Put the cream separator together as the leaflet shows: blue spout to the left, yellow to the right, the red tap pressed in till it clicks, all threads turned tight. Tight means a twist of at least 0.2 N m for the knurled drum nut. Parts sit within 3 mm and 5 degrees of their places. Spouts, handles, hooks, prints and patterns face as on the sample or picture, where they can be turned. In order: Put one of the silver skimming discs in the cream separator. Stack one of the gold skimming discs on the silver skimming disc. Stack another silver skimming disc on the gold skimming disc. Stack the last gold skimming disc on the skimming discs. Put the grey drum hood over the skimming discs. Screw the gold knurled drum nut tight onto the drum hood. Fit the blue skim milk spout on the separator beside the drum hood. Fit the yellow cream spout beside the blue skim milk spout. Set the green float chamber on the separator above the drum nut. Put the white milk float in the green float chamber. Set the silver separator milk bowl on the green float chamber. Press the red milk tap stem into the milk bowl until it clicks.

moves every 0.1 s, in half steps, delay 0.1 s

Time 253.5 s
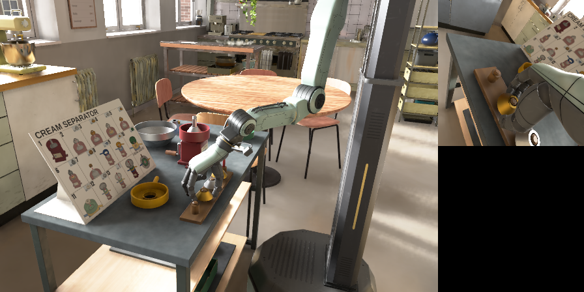C522 R492639492500600500404500472051t520521649i531591650m508591650r486549575e585574560

R500480500r500501497
R499462503r500501497
R500452511
R498448522t501508499r500501497
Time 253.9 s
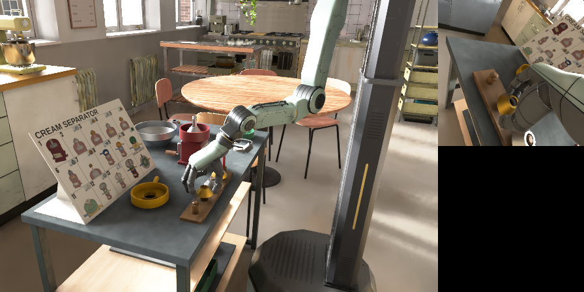C522 R492635492499600500404499472051t520520649i531590650m508591650r486549571e586575560

R491446546
R486444571501500502500
R486446584499500503500r500502499
R485448587
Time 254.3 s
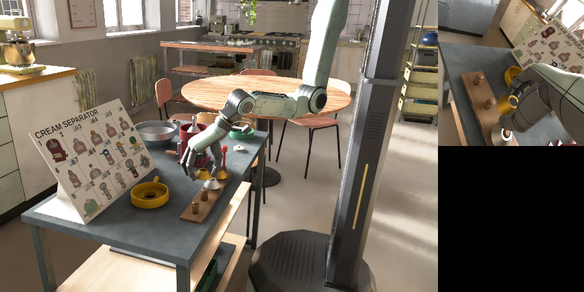C522 R490621504498600500404498472051t520520649i531590650m508591650r486550568e590575565

R486452588501500502500
R483452587
R485452587501500502500
R484450589
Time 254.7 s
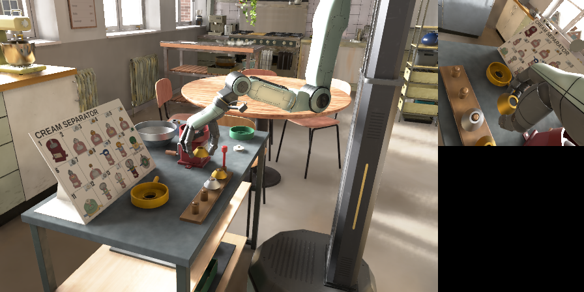C522 R487612521497600499404497472051t520520649i531590650m508591650r486552567e593576568

R484450589501500502500
R484450589501500502500
R483450587501500502500
R483450587501502502500
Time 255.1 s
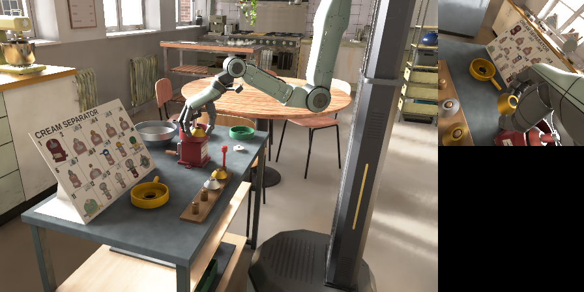C522 R483599543495600498404495472051t520520649i531590650m508591650r486552567e592576570

R484452589501502502500
R486458588501500502500
R485472580501500502500
R488492566
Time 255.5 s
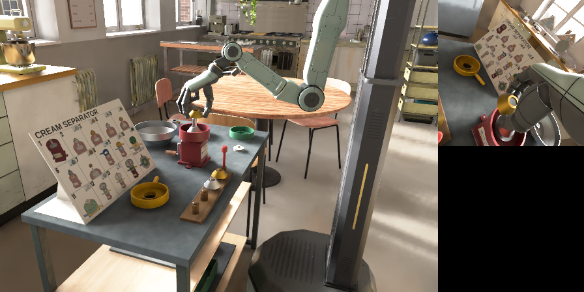C522 R480589562493600497404493472051t520520649i531590650m508591650r486552567e586575571

R493512543
R495524521
R498518507501500502500
hold
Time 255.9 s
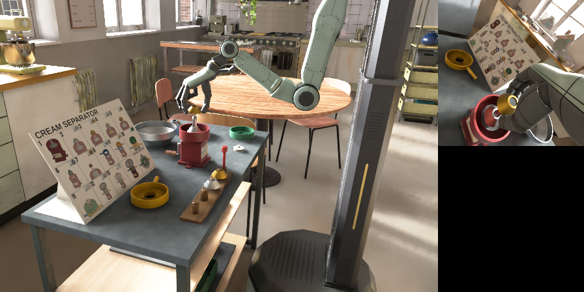C522 R478592570493600497404493472051t520521649i531590650m508591650r486552567e586575572

hold
R500500500
R500502500
R500512500
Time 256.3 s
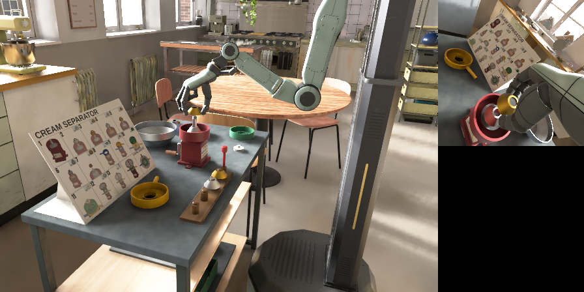C522 R478592571492600497404492472051t520521649i531590650m508591650r486552567e586575572

R500524500
R500536500
R500546500498500501500
R500550500
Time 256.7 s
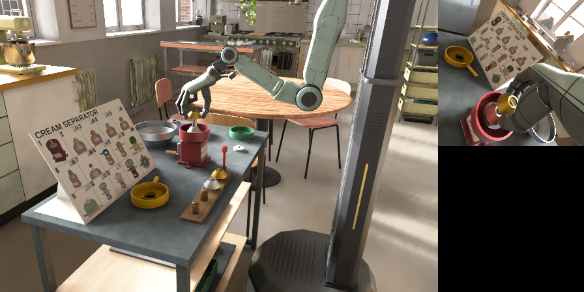C522 R478597571493600497404492472051t520521649i531590650m508591650r486552567e588575572

R500548500
R500538500
R500526500
R500516500
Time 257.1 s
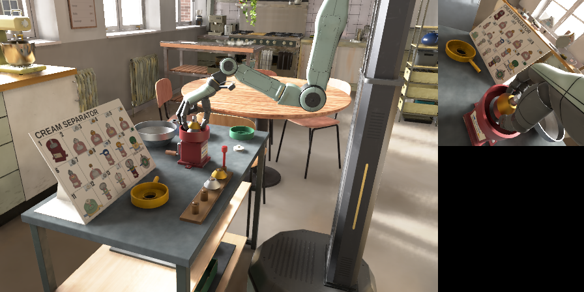C522 R478608571492600497404492472051t520521649i531590650m508591650r486552567e592576571

R500508500t500506499i500497499m500497499
R500504500500502500500t500502500i500499500m500499500
Rt500499500i500501500m500501500
hold
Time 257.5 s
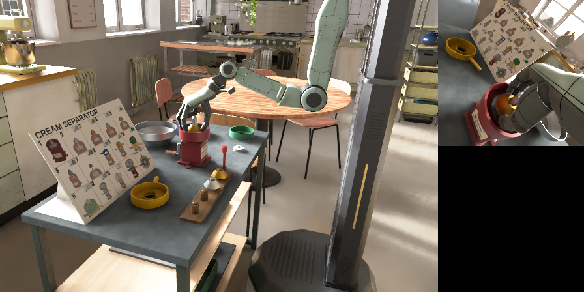C522 R478610571492600497404492473052t520520649i531591650m508591650r486552567e592576571

Ri500501500m500501500
Rt500499500i500501500m500501500
Rt500497500i500503500m500504500
Rt500495500i500504500m500506500
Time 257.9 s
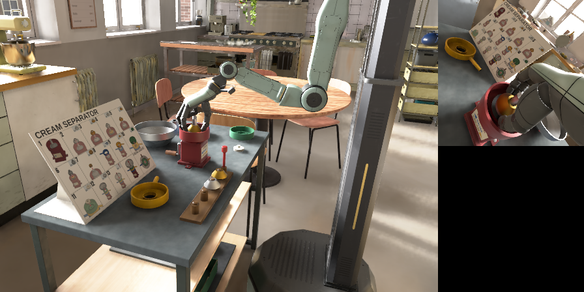C522 R478610571492600497404492473054t520519649i531592650m508592650r486552567e592576571

Rt500497500m500506500
R500482500
R500458500m500504500
R500446496i500501500m500501500r500498504
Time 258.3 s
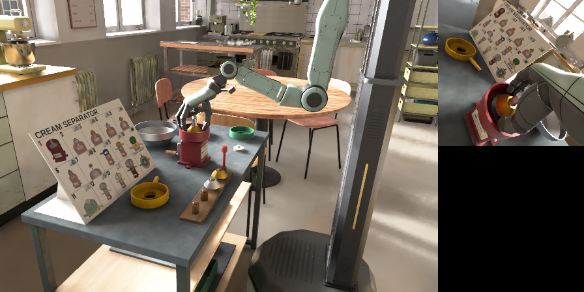C522 R478608571492600497404491473063t520515649i531596650m508598650r486552567e592576571

R503450490t500501500m500498500r500499506
R510468471501500497500r500499506
R517488447r500499506
R524510425501500497500r500498505
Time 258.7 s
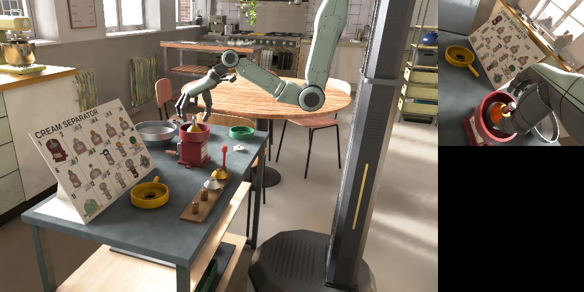C522 R480598566493600497404492473062t520515649i531596650m508597650r486550574e591576571

R528528413500500496500r500498504
R528538409500498496500r500499503
R529542410
R529544412499500498500
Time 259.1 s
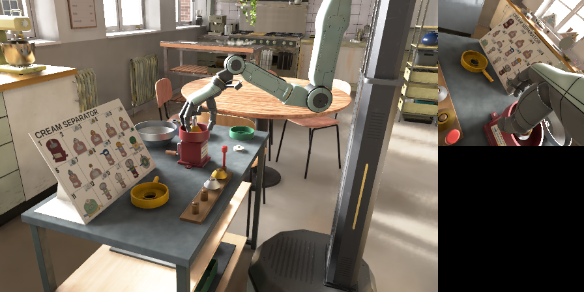C522 R486605547496600499404495472062t520515649i531596650m508597650r486548579e598576570

R529546412500500496500
R528548413
R526548414499500498500
R527550417499500498500
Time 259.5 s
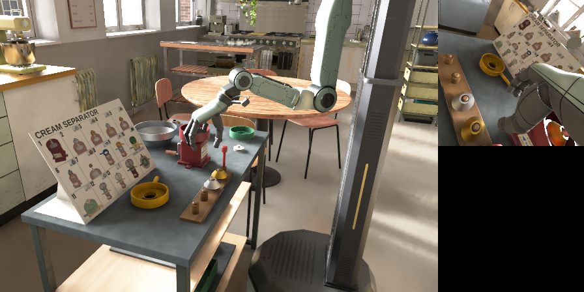C522 R492615528498600500404498473062t520515649i531596650m508597650r486548580e599576571

R526550420499498498500
R521546437499498496500
R514538458
R507524478
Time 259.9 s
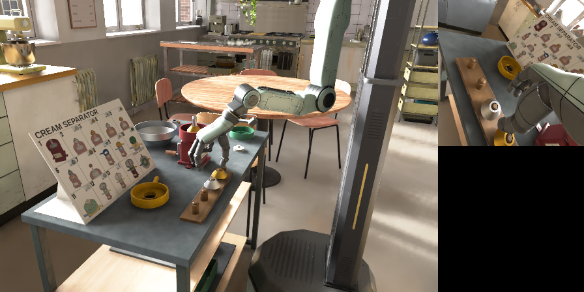C522 R497625512500600500404500472062t520515649i531596650m508597650r486548580e597576570

R502510495500500500500
R500500500
hold
hold
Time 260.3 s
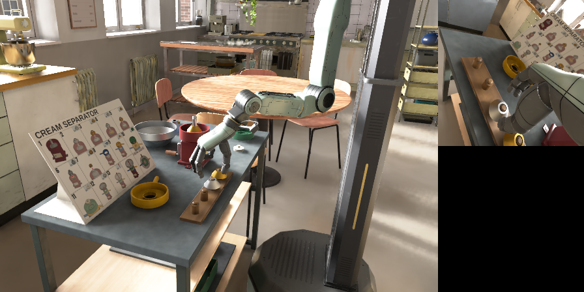C522 R498627510500600500404500472062t520515649i531596650m508597650r486548580e597576570

R501508502
R503520501
R503532501
R502542499
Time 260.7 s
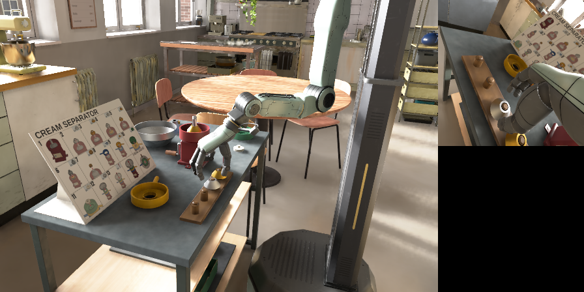C522 R498631511500600500404500472062t520515649i531596650m508597650r486548580e598576570

R502540499
R500528500
R500516500
R500510500i500499500
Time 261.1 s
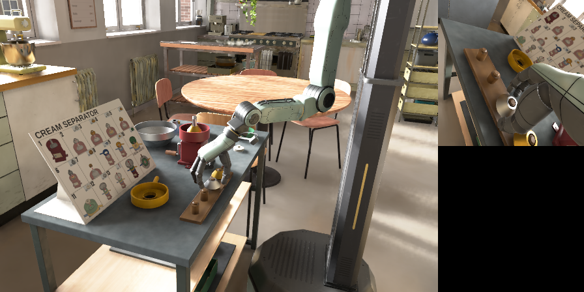C522 R498638510500600500404500472062t520515649i531596650m508597650r486548580e598576570

R500506500t500504500i500496500m500496500
Rt500505500i500495500m500495500
Rt500505500i500495500m500495500
Rt500504500i500496500m500495500
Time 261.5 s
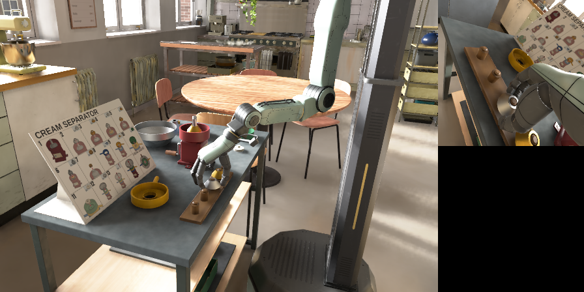C522 R498639510500600500404500472054t520519649i531592650m508592650r486548580e598576570

Rt500501500i500499500m500499500
Rt500505499i500498499m500499499r500500498
Rt500508499i499497499m500498499r500500496
hold
Rt500507499i499495500m500496500r500500496
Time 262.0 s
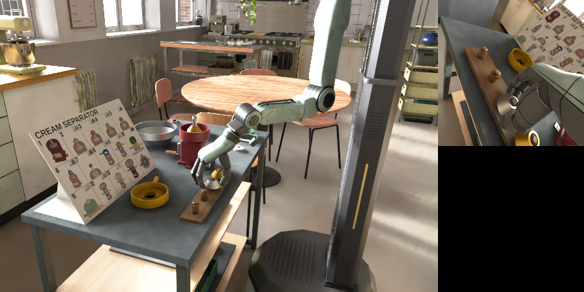C522 R498639510500600500404500472051t519521649i531591650m508591649r486548577e598576570

Ri500495500r500500497
Rt501507499r500500497
R500486500r500501497
R500468500
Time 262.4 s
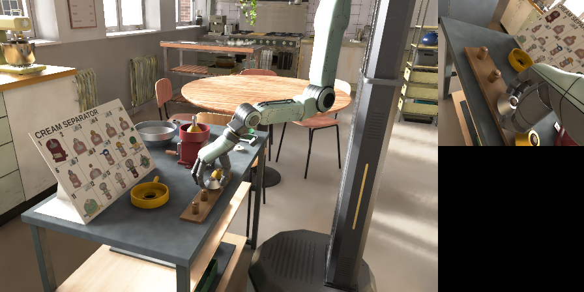C522 R498639510500600500404500472051t519520648i531591650m508591650r486548573e598576570

R498454507r500501497
R494448517
R488440536r500501497
R482434556
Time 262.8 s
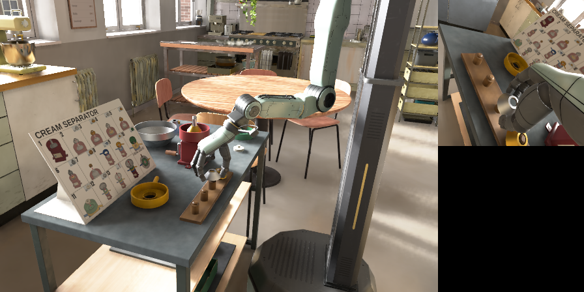C522 R497628513500600500404500472051t520520648i531591650m508590650r486550569e599576571

R476432568498500501500
R476434573m500497499r500501499
R476436573
R474436574503500501500
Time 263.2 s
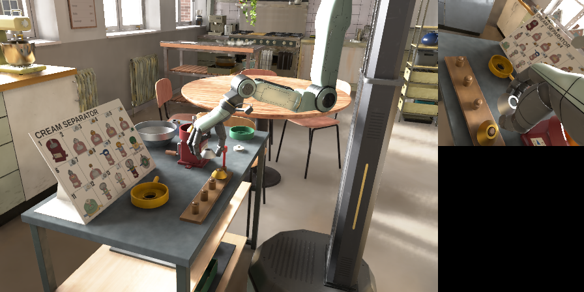C522 R492614528499600499404499472051t520520648i531591650m508590650r486551567e599576571

R475436575
R475436575
R473438576500500500500
R472440579501500502500
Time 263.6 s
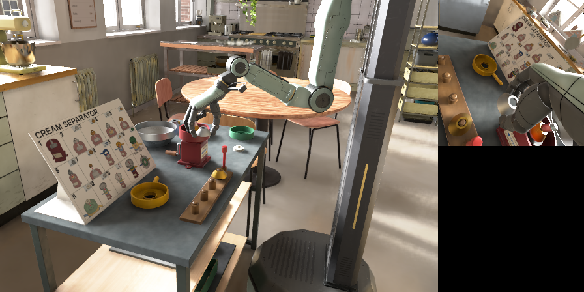C522 R488601543498600499404498472051t520520648i531591650m508590650r486551567e595576570

R472446581
R473454583
R475470575500502500500
R479492563
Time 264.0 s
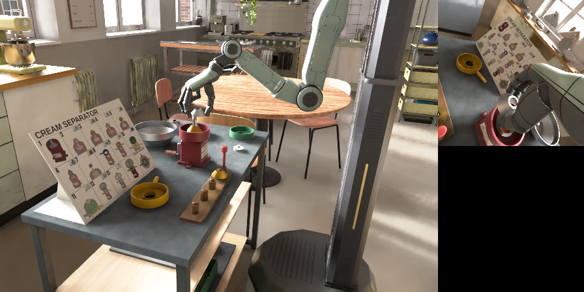C522 R481588563497600499404497472051t520520648i531591650m508590650r486551567e583575572

R486516542
R492530520501500502500
R498526507
hold
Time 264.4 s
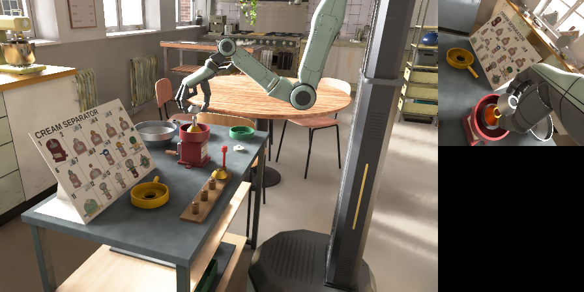C522 R478592570497600498404497472051t520520648i531591650m508590650r486551567e583575572

hold
R500510500503500501500
R500524500
R500536500
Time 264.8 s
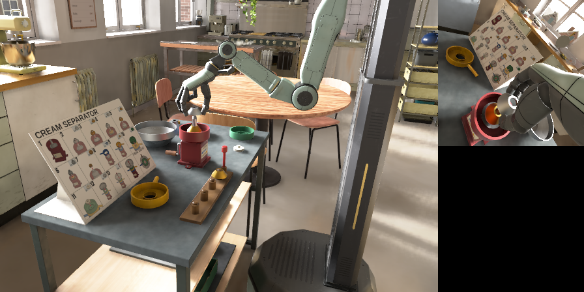C522 R478594571496600500404496472051t520520648i531591650m508590650r486551567e585575572

R502544499501500502500
R502546499
R500544500
R500536500
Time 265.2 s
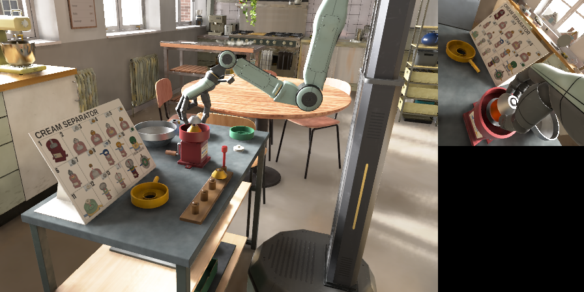C522 R478602571496600500404496472051t520520648i531591650m508590650r486551567e588575572

R500524500
R500516500
R500510500t501506500i499497500
Rt500502500i500499500m500499500
